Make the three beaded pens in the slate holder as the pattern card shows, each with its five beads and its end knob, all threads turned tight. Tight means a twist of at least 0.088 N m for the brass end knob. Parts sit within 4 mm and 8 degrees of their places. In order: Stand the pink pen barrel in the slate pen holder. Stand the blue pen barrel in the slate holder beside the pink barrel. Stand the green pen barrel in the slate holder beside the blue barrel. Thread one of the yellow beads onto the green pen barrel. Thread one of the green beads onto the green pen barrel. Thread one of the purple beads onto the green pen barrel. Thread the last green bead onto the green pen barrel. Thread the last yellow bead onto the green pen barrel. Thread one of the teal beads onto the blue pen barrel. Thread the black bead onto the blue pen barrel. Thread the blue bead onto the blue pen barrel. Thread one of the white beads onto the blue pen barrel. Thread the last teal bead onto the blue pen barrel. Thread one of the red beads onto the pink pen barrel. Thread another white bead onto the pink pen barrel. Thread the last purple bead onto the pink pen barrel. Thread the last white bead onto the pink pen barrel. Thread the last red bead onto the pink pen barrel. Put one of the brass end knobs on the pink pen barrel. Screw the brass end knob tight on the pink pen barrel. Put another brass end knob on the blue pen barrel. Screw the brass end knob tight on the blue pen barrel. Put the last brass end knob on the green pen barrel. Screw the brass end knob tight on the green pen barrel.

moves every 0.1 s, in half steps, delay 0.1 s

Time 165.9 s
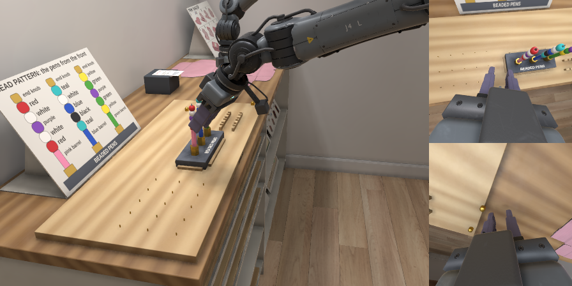C525 R507613606500600499466501594026e566498600 L483588458444577531552503586027e583509394

L512522457520492531500
L509520459520494531500
L509516465517494526500
L507510475512496518500
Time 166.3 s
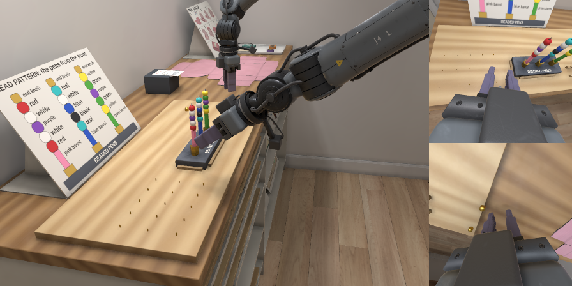C525 R507613606500600499466501594026e566498600 L486593449427557538546501589027e585506389

L504506488507498509500
hold
hold
L500500500
hold
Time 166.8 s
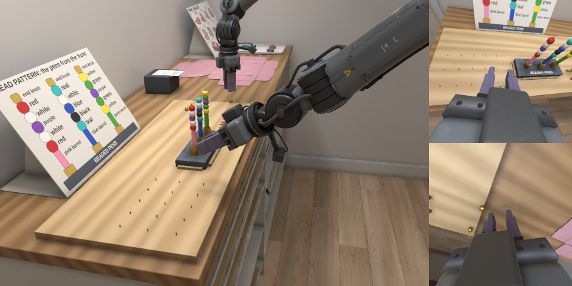C525 R507613606500600500466501594026e566498600 L486593447425553539546500589027e585505388

R499498490
R502494470
R502498454
R503506448
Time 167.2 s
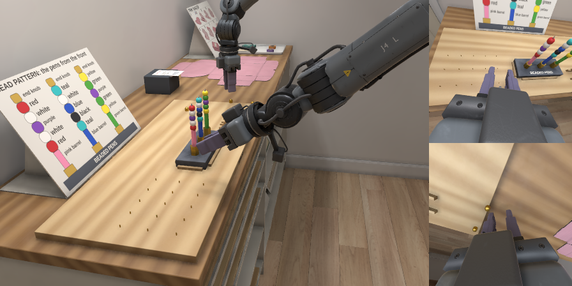C525 R507612600500600500466500594026e568498600 L486593447425553539546500589027e585505388

R501518458
R501534480
R499538496
R500530500
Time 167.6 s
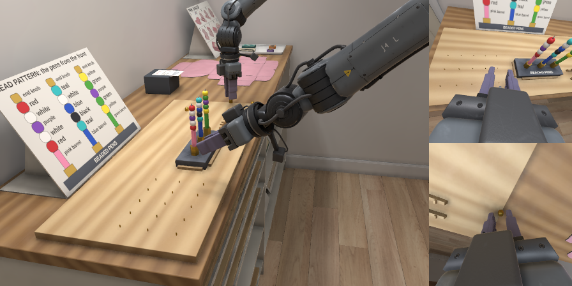C525 R507618595500600499466501594026e566502596 L486593447425553539546500589027e585505388

R500518502
hold
hold
R500500500500500500495
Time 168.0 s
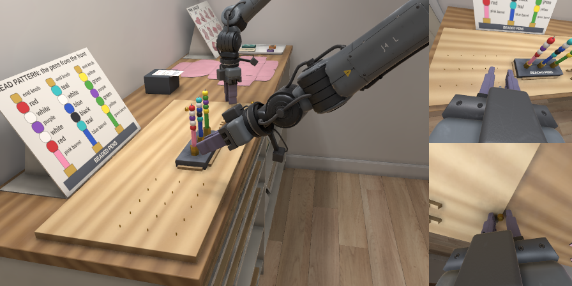C525 R507621595500600500466501594026e565503595 L486593447425553539546500589027e585505388

hold
R500500498500500500495
hold
R500500500500500500495
R500500500500500500495
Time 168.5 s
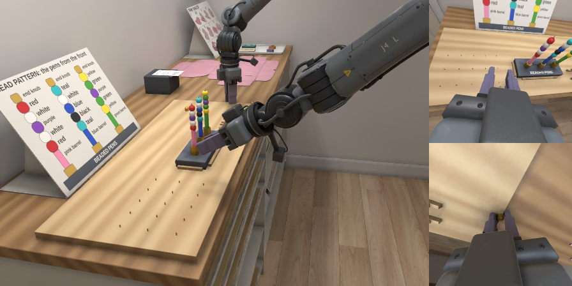C525 R507621595500600500466501594018e566503595 L486593447425553539546500589027e585505388

R500500500500500500495
R500500500500500500495
R500500500500500500496
hold
R500500500500500500496
R500500500500500500504
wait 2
R499476496 L504508519
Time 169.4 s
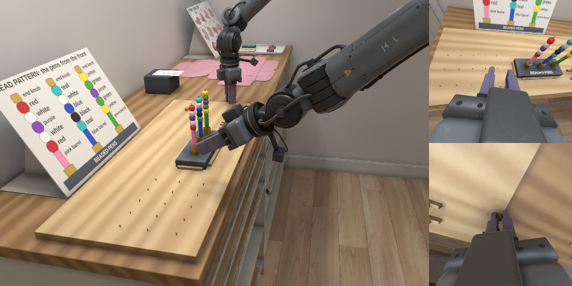C525 R507621595500600500466501594013e566503595 L486593447425553539546500589027e585505388

R498452488 L507516539
R492444465 L508522564
R485448430 L506528575
R479450413 L500530579
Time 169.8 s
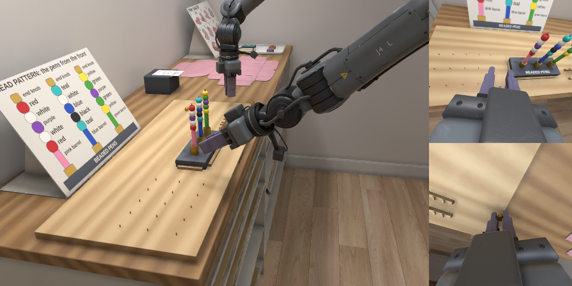C525 R505611589500600500466500594013e569501597 L488598458425553539546500589027e584510398

R479452413e487510490 L496530578
R477454412 L491526567
R477454412 L491520555
R479454411 L492514533
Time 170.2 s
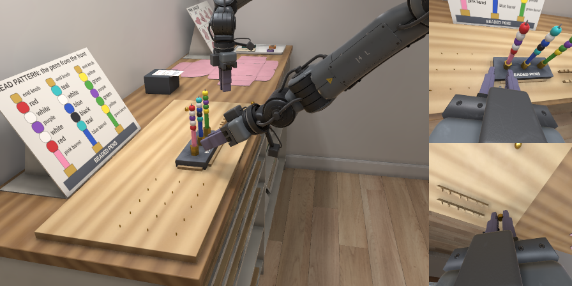C525 R500600569500600500466500594013e566504594 L487604474424553539545500589027e579515410

R479452413 L495508520
R477452410e444514479 L499504510
R479454411e425500490
R477454412e406486496 L498500500
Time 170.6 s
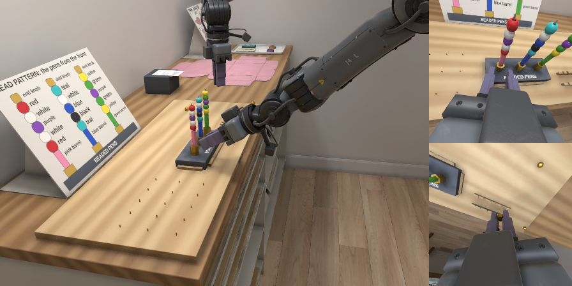C525 R495589549500600500466500594013e554507589 L486605478425553538545500589027e578516412

R477454410e383464503
R479458411e371452498
R479466411e376454478
R480476407e389464455
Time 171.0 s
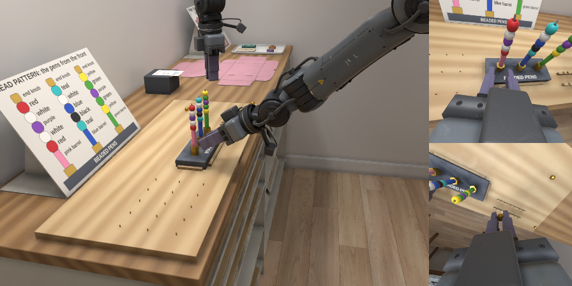C525 R490579529500600500466500594013e528499587 L486605478425553538545500589027e578516412

R478484402e399470439
R476490400e406470430
R476494400e411466422
R476496400e418462415
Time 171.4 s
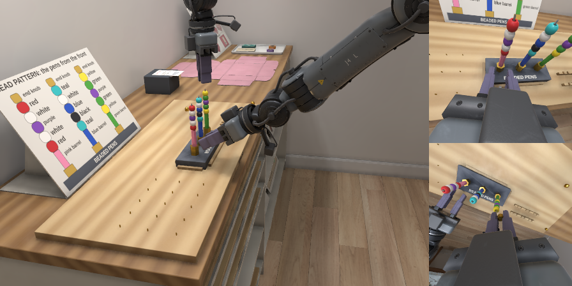C525 R485576507500600500466500594013e506492572 L486605478425553538545500589027e578516412

R476496404e429460410
R479496415e442460416
R483498427e455462426
R490498452e472474448
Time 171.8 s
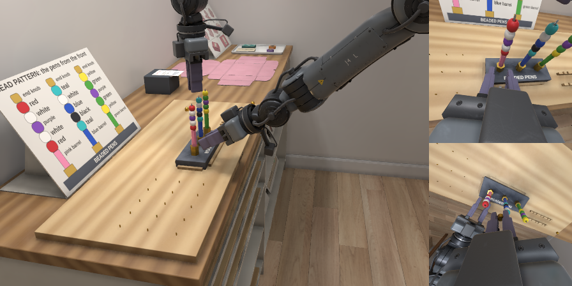C525 R480575487500600500466500594013e492483553 L486605478425553538545500589027e578516412

R493498473e486484470
R498500488e490486485
Re493488493
R500500500
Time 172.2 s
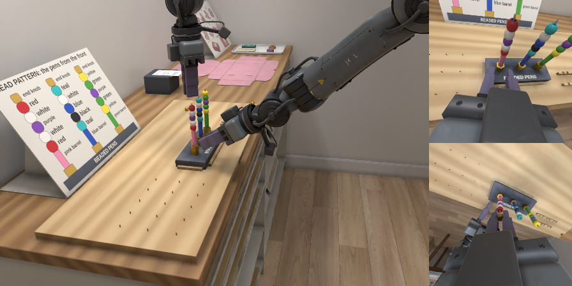C525 R479575481500600500466500594013e490480549 L486605478425553539546500589027e578516412

R498498500
hold
hold
R500510500
